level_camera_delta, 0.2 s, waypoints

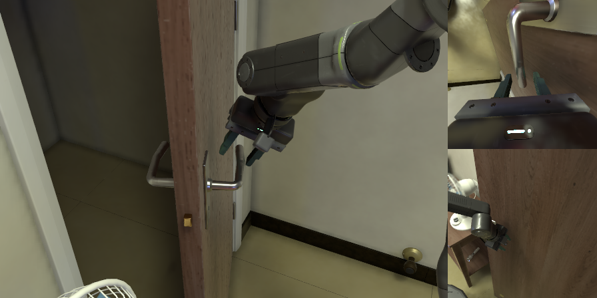R 23 533 695, -40 88 26, -90 -43 8, 46. Camera 1544, 0 60 80, 100 1 0

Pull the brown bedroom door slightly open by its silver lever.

R516469490500500500500
